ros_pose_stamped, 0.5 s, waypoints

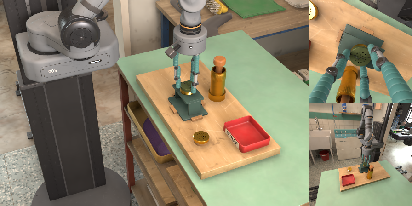R 236 386 126, 0 -1 -100, -37 -93 1, 48. Base. Camera 1286 -115 962, -74 27 -62, 36 93 -2
pose: {position: {x: 0.2365, y: 0.3862, z: 0.1265}, orientation: {x: 0.982, y: -0.189, z: -0.001, w: 0.003}}
gripper: {position: 0.0482}
base: {forward: 0.0000, left: 0.0000, turn_left: 0.000}

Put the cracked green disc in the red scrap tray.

pose: {position: {x: 0.2523, y: 0.3946, z: 0.1503}, orientation: {x: 0.982, y: -0.189, z: -0.001, w: 0.003}}
gripper: {position: 0.0389}
base: {forward: -0.0002, left: 0.0000, turn_left: 0.000}
